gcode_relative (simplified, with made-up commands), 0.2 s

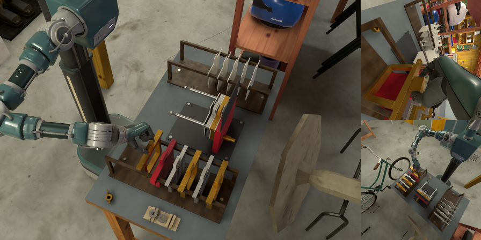R 479 -259 1007, 56 9 -82, -13 99 2, 20, tips 17 22 124, 16 71 125, 7 43 66, -10 40 59, -21 40 53. Base. Camera 878 -735 2048, -28 49 -82, 86 50 0

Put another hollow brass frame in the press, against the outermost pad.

G91 G1 X0.5 Y0.2 Z46.0 A0.0 B0.0 C0.0 S5.5
M100 (middle) 0.0 1.0 -1.0
M100 (little) -0.5 1.2 -1.9
